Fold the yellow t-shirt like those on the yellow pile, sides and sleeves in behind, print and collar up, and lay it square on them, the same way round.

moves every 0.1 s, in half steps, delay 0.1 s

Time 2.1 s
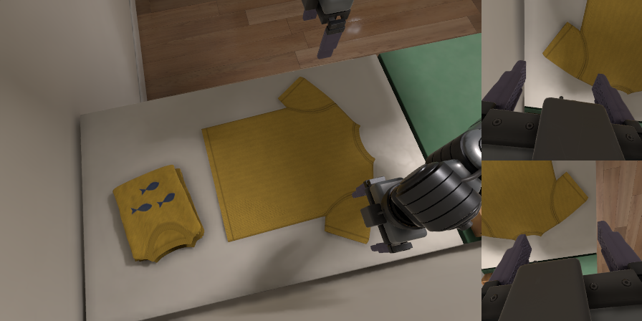C571 R535624367500600500479500598094e588592435 L557646273500600500479500598094e628601329

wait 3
B501499501
L503500501 B502499502
B503499502
L503500501500502500500 B503499502
B504498503
L503500501 B504498504
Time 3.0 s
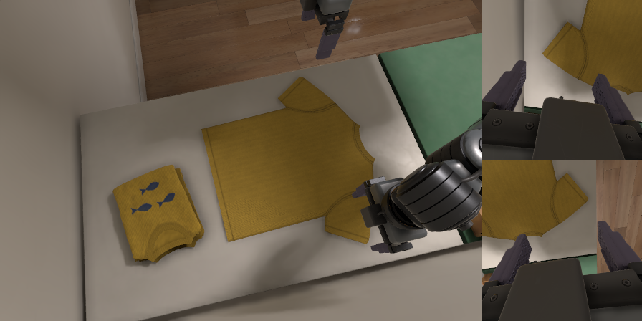C571 R534624367500600500478500598094e586592435 L557646273500600500479500598094e627601330

L503500503500502500500 B505498504
B505497504
L503500503500502500500 B506497505
L504500505500502500500 B506497505
L505500503500502500500 B507497506
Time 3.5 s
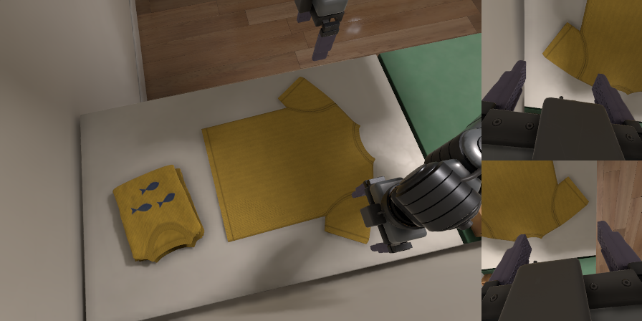C571 R532624366500600500477500597094e583592435 L557646274500600500479500598094e626601331

L503500503500502500500 B508496506
L504500505500504500500 B508496506
L504500505 B508496507
L508500504500502500500 B509496508
L506500505500504500500 B510496508
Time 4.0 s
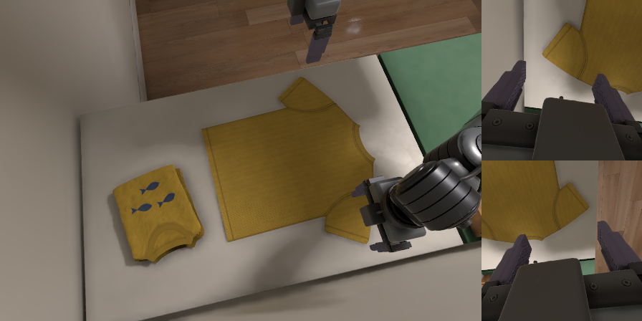C571 R528624364500600500474500597094e578592435 L557646274500600500479500598094e625602333

L504500505 B510495508
L506500505500504500500 B510495508
L508500506 B511495509
L508500504500504500500 B511495509
L506500505500504500500 B512494510
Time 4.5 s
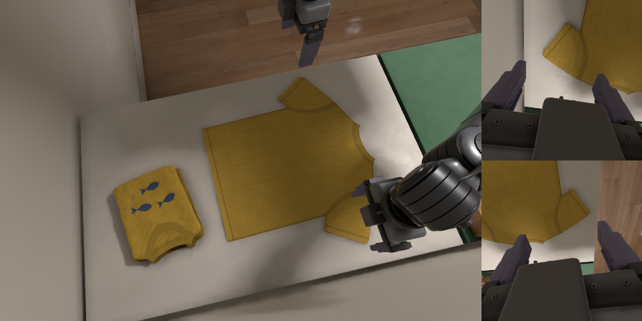C571 R524624362500600500471500596094e571592434 L557646274500600500479500598094e622602335

L506500506500504500500 B512494510
L506500506500504500500 B513494510
L508500506500504500500 B513494510
L508500506500504500500 B513494511
L509500508500504500500 B513494511
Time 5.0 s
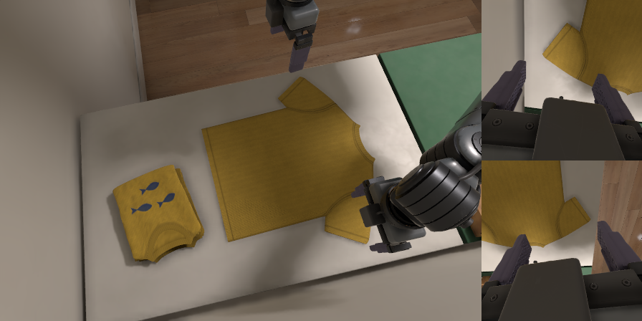C571 R518624359500600500468500595094e562592433 L556646273500600500479500598094e619603338

L508500506500504500500 B514494511
L506500506500504500500 B514493512
L508500506500506500500 B514493512
L509502508 B514493512
L509500508500504500500 B515493512
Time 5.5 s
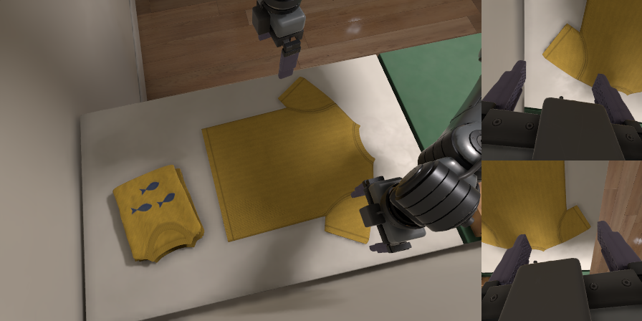C571 R512624355500600500463500593094e553592431 L556646274500600500479500598094e616603341

L509500508500506500500 B515493512
L509500508500506500500 B515493512
L508500506499506498500 B515493513
L508500506 B516493513
L511500507500504500500 B516493513
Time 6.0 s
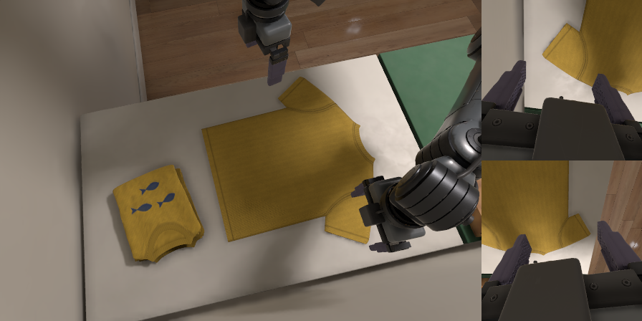C571 R506624351500600500459500591094e543592428 L556646274500600500480500598094e612604344

L509500508502506499500 B516493512
L509500508502506499500 B515492512
L508500506500504500500 B515492513
L511502509500504500500 B516493513
L511500507500506500500 B516493513
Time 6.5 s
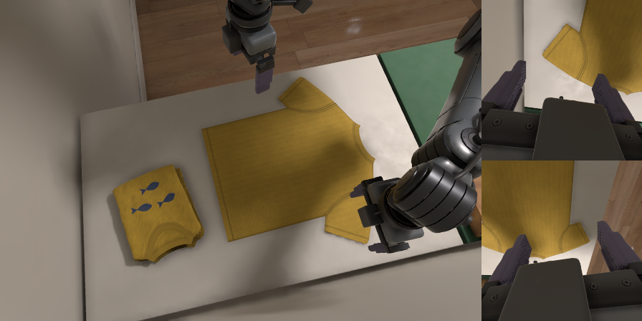C571 R499624346500600500455500589094e532592425 L556646274500600500479500598094e607604347

L508498506500506500500 B516493513
L509500510500506500500 B515493513
L509500508 B515493513
L509500508500504500500 B515492512
L508500506500506500500 B516492512
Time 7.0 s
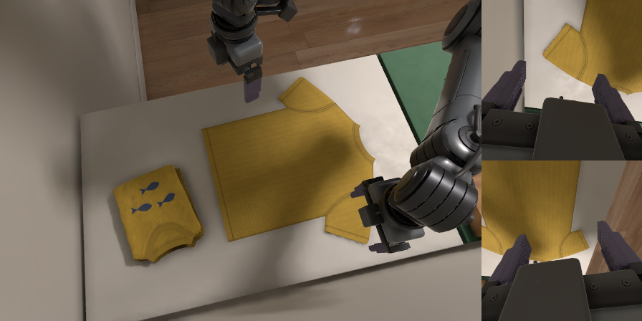C571 R493624341500600500450500587094e522592422 L556646273500600500479500598094e602604350

L509500508500506500500 B515493512
L510500505500504500500 B515494512
L511500507500504500500 B515493512
L507500508500506500500 B515493512
L507500508 B514493512
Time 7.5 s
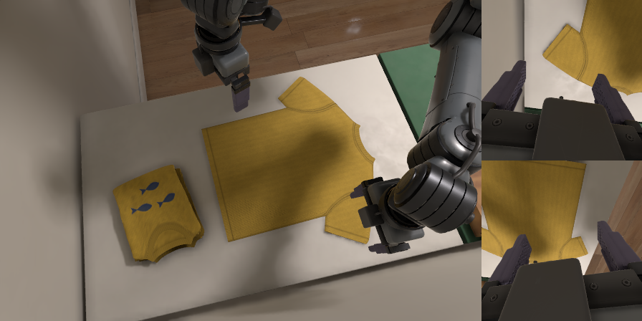C571 R487624336500600500446500584094e513592418 L556646273500600500479500598094e596605353

L510500505500504500500 B514494512
L508500506500506500500 B514494511
L506500506 B513494511
L508500506500504500500 B513493511
L511502507 B513494511
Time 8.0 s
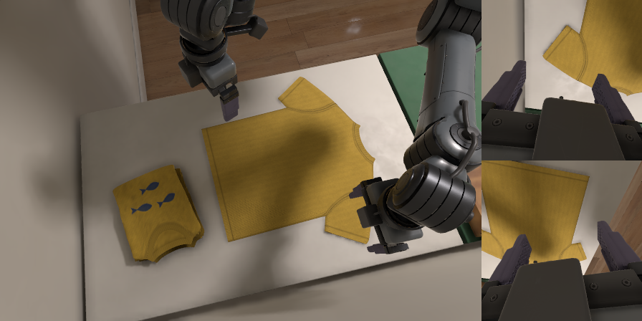C571 R482624330500600500443500582094e504592414 L555646273500600500479500598094e591605355

L506500506500504500500 B512494510
L508500504500504500500 B512494509
L506500506500504500500 B512494509
L504500505500504500500 B511495510
L508500504500504500500 B511495509
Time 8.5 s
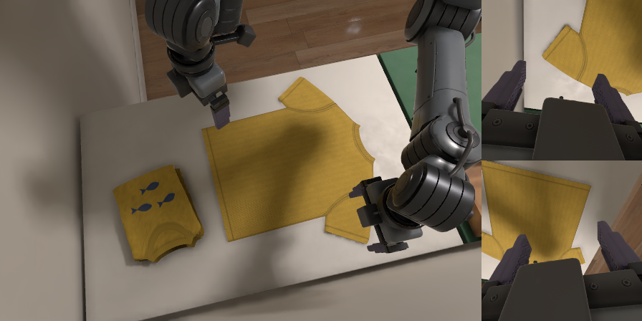C571 R478624326500600500439500580094e496592410 L555646273500600500479500598094e586604358

L508500506 B510495508
L504500505500504500500 B510495508
L506500505 B510496508
L505500503500502500500 B509496508
L506500505500502500500 B508496507
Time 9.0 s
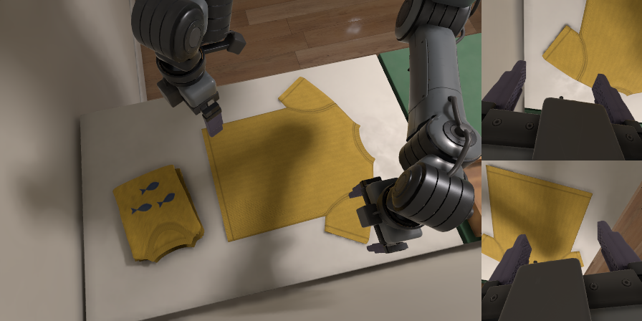C571 R474624322500600500437500578094e490592407 L555646273500600500479500598094e581604359

L506500506502504499500 B508496506
L505500503 B508496506
L503500501500502500500 B507497506
L503500503 B506497505
L505500503500502500500 B506497505
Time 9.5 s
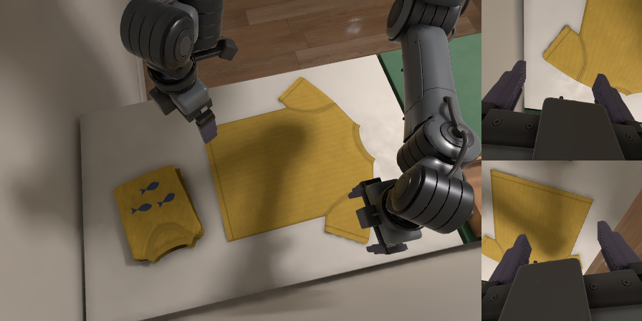C571 R472624319500600500435500576094e485592404 L555646273500600500479500598094e577604359

L503500503 B505498505
L503500501500502500500 B505498504
L504500501 B504498503
L501500502 B503498503
B503499502
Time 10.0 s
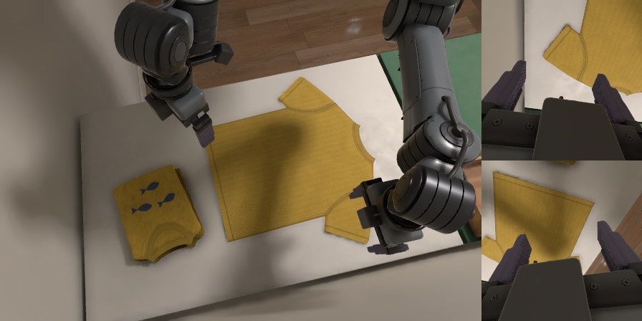C571 R470624317500600500434500575094e482592402 L555646273500600500479500598094e575604360

B503499502
L500500500500502500500
B501499501
hold
hold
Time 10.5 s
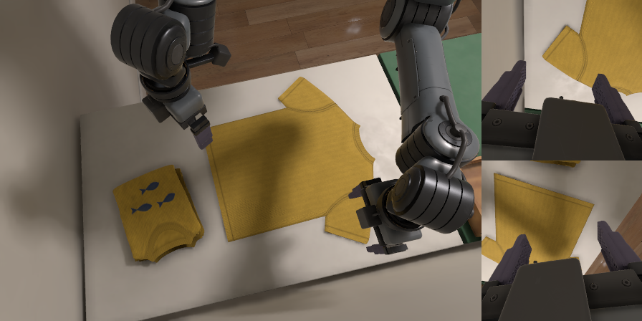C571 R470624316500600500433500574094e481592401 L555646273500600500480500598094e574604360

hold
hold
B500500501
R497500503500502500500 L496500499500502500500 B500499503
R495500506 L491500499 B501498505
R494500508500504500500 L489500497500504500500 B502498508
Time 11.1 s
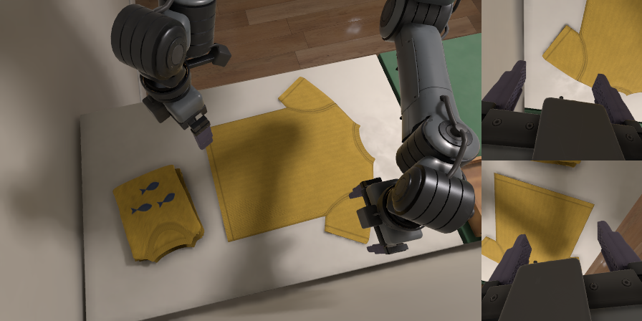C571 R470624316500600500433500574094e481592401 L555646273500600500480500598094e574604360

R492500509500504500500 L486500494500504500500 B502497511
R491500511500506500500 L483500493500506500500 B502496514
R488500514500506500500 L480500496500506500500 B502496516
R488500514500506500500 L477500495500508500500 B502496518
R488500516500508500500 L477500493500508500500 B502495519
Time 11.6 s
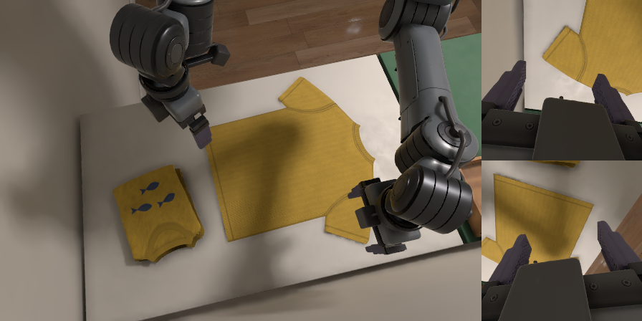C571 R469624316500600500433500574094e478593401 L555646273500600500480500598094e574604360

R487500519500510500500 L475500493500508500500 B503494520
R485500519500508500500 L470500493500508500500 B503494521
R485500517500508500500 L470500491500508500500 B503494522
R485500517500510500500 L472500492500510500500 B503494523
R485500519500510500500 L472500492500510500500 B504494523
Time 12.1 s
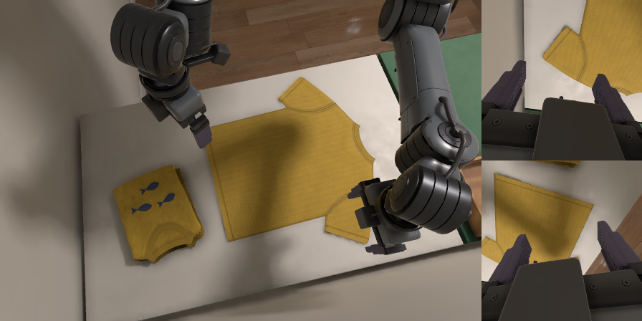C571 R469624316500600500433500574094e472595401 L555646273500600501480500598094e574604360

R487500519500508500500 L470498493500508500500 B504494522
R486500517500508500500 L472500492500508500500 B503494521
R486502517502508499500 L475502493500508500500 B502495520
R488500516502508499500e500506515 L477500495500508500500 B503495519
R488500514500508500500e507508517 L479498494500508500500 B503496518
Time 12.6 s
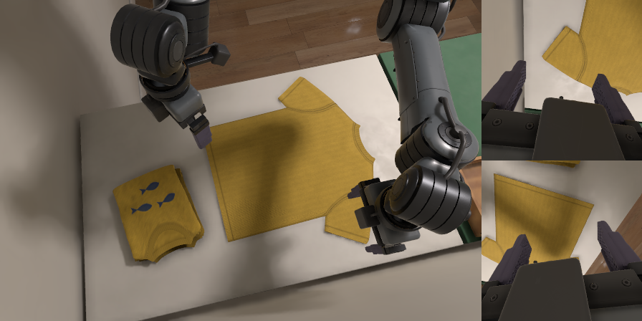C571 R469624316500600500433500575094e466596400 L555646273500600501480499598094e573604360

R489500512500506500500e507508517 L479500494501506502500 B502496515
R493500511500504500500e508506512 L486500494500504500500 B501496513
R492500509500504500500e507506510 L486500496500504500500 B501497511
R494500506e505504509 L489500497 B501498508
R497500503500502500500e504502505 L493500498498502501500 B501499505
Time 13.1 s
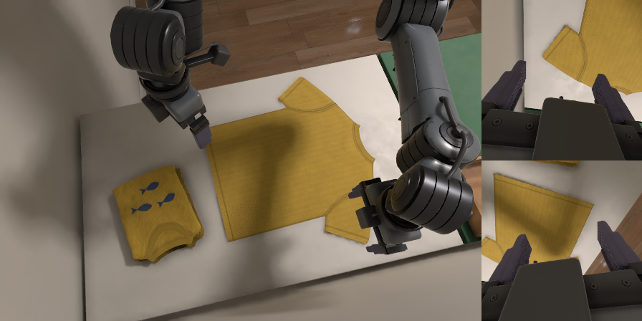C571 R469624316500600500433500575094e466598401 L555646273500600501480499598094e572604360

R499500503
hold
hold
L500500500
Re509502501
Re518502503
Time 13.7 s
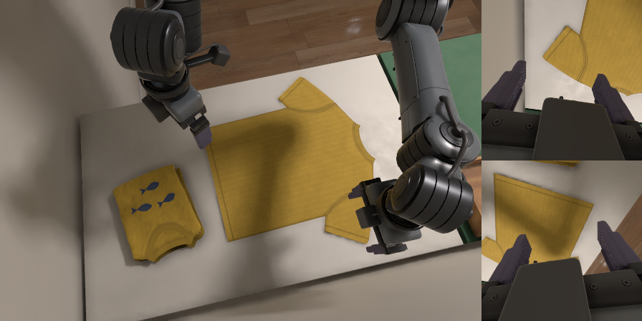C571 R470624316500600500433500575094e467598401 L555646273500600500480500598094e572604360

Re524502503
Re526502502
R500502500e523502501
R501512497500504500500e513502502
R502526493500508500500
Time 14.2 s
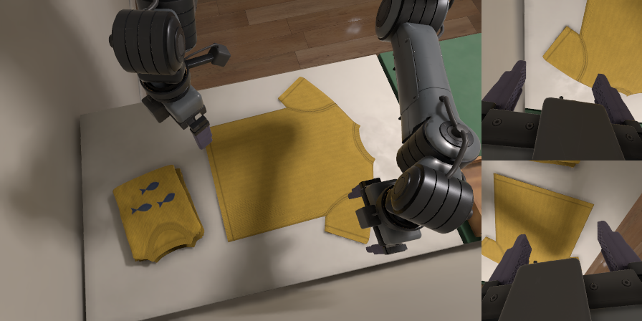C571 R470624316500600500433500574094e473599401 L555646273500600500480500598094e572604360

R505542488500512500500
R506554486500516500500
R505560484500518500500
R507560483498518501500
R507560483498518501500
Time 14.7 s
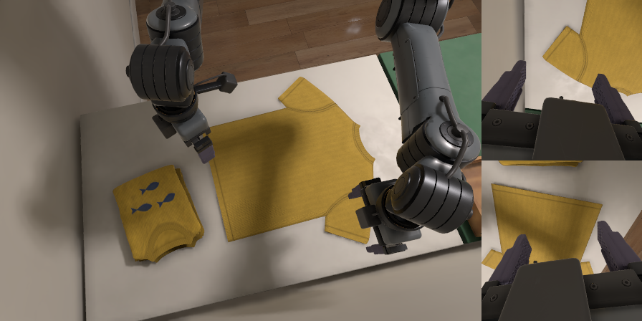C571 R471636313500600501443500582094e473599401 L555646273500600500480500598094e572604360

R507562483500518500500
R507560483500518500500
R506556486500516500500
R503544489498512501500
R501528491498508501500
